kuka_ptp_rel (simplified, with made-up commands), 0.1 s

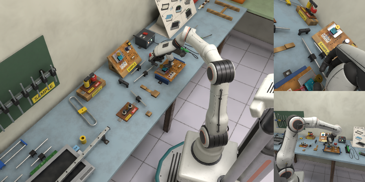R joints 62 15 96 20 71 -105, 437 -428 60, 0 1 -100, 99 10 0, 20, tips 24 38 155, 24 96 157, 9 62 105, -14 57 94, -30 55 85. Torso joints 270. Base. Camera 248 737 1257, 18 -60 -78, -96 -29 1

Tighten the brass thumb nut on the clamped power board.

GRIP(12.9)
SET_thumb({thumb_x 0.0, thumb_y 3.1, thumb_z 0.0})
SET_index({index_x 0.0, index_y -2.5, index_z 0.0})
